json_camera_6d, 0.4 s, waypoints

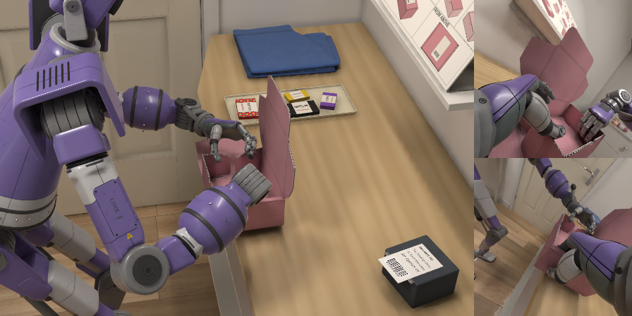R -8 149 1805, 0 79 61, -20 -60 77, 3, tips 16 42 122, 22 60 125, 4 61 124, -12 62 122. L -10 -11 1945, 14 74 -66, -96 27 11, 60, tips 15 -9 124, 22 -85 125, 4 -84 126, -12 -85 122. Base. Camera 2023, 0 -79 -61
{"right": {"position": [-0.008, 0.149, 1.805], "rotation": [-0.980, 0.124, -0.158, -0.201, -0.601, 0.774], "gripper": 0.003, "thumb": [0.016, 0.042, 0.122], "index": [0.022, 0.060, 0.125], "middle": [0.004, 0.061, 0.124], "ring": [-0.012, 0.062, 0.122]}, "left": {"position": [-0.010, -0.011, 1.945], "rotation": [-0.260, -0.612, -0.747, -0.956, 0.273, 0.110], "gripper": 0.060, "thumb": [0.015, -0.009, 0.124], "index": [0.022, -0.085, 0.125], "middle": [0.004, -0.084, 0.126], "ring": [-0.012, -0.085, 0.122]}, "base": [0.000, 0.000, 0.000]}

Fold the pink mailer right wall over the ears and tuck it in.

{"right": {"position": [-0.003, 0.147, 1.809], "rotation": [-0.978, 0.129, -0.166, -0.210, -0.599, 0.772], "gripper": 0.004, "thumb": [0.016, 0.041, 0.122], "index": [0.022, 0.061, 0.125], "middle": [0.004, 0.062, 0.124], "ring": [-0.013, 0.063, 0.122]}, "left": {"position": [-0.011, -0.002, 1.950], "rotation": [-0.248, -0.624, -0.741, -0.959, 0.265, 0.098], "gripper": 0.066, "thumb": [0.007, -0.003, 0.123], "index": [0.021, -0.085, 0.125], "middle": [0.004, -0.084, 0.126], "ring": [-0.016, -0.082, 0.122]}, "base": [0.000, 0.000, 0.000]}
